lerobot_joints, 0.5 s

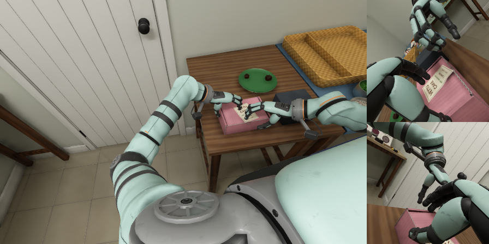R joints 5 41 -36 136 38 -48 36, 333 -61 117, 19 47 -86, 72 53 45, 39, tips 13 13 104, 18 66 105, 4 65 105. L joints 44 28 -43 91 110 -73 -35, 420 -16 95, -4 -31 -95, 14 94 -31, 65, tips 12 0 104, 17 -78 105, 3 -78 105. Torso joints 289. Base. Camera 50 226 614, 59 -11 -80, -30 -95 -9
{"right_j1.pos": 4.6, "right_j2.pos": 41.3, "right_j3.pos": -35.7, "right_j4.pos": 136.1, "right_j5.pos": 38.1, "right_j6.pos": -47.8, "right_j7.pos": 36.4, "right_grip.pos": 49, "right_thumb_x.pos": 12.9, "right_thumb_y.pos": 13.4, "right_thumb_z.pos": 104.3, "right_index_x.pos": 17.9, "right_index_y.pos": 65.6, "right_index_z.pos": 105.5, "right_middle_x.pos": 3.9, "right_middle_y.pos": 65.3, "right_middle_z.pos": 105.1, "left_j1.pos": 43.5, "left_j2.pos": 28.4, "left_j3.pos": -43.4, "left_j4.pos": 90.7, "left_j5.pos": 110.3, "left_j6.pos": -72.9, "left_j7.pos": -35.3, "left_grip.pos": 81, "left_thumb_x.pos": 12.3, "left_thumb_y.pos": -0.1, "left_thumb_z.pos": 104.1, "left_index_x.pos": 17.4, "left_index_y.pos": -78.1, "left_index_z.pos": 105.0, "left_middle_x.pos": 3.5, "left_middle_y.pos": -78.4, "left_middle_z.pos": 105.1, "t1.pos": 288.9, "forward.pos": 0.0, "left.pos": 0.0, "turn_left.pos": 0.0}

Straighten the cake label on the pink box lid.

{"right_j1.pos": -7.2, "right_j2.pos": 29.4, "right_j3.pos": -29.9, "right_j4.pos": 132.7, "right_j5.pos": 27.6, "right_j6.pos": -39.6, "right_j7.pos": 41.3, "right_grip.pos": 48, "right_thumb_x.pos": 13.0, "right_thumb_y.pos": 13.2, "right_thumb_z.pos": 104.3, "right_index_x.pos": 17.8, "right_index_y.pos": 65.6, "right_index_z.pos": 105.9, "right_middle_x.pos": 3.9, "right_middle_y.pos": 65.2, "right_middle_z.pos": 105.1, "left_j1.pos": 36.7, "left_j2.pos": 28.2, "left_j3.pos": -40.0, "left_j4.pos": 89.0, "left_j5.pos": 116.9, "left_j6.pos": -73.2, "left_j7.pos": -46.1, "left_grip.pos": 82, "left_thumb_x.pos": 12.3, "left_thumb_y.pos": 0.1, "left_thumb_z.pos": 104.1, "left_index_x.pos": 17.3, "left_index_y.pos": -78.3, "left_index_z.pos": 105.0, "left_middle_x.pos": 3.6, "left_middle_y.pos": -78.2, "left_middle_z.pos": 105.1, "t1.pos": 288.9, "forward.pos": 0.0, "left.pos": 0.1, "turn_left.pos": 0.0}
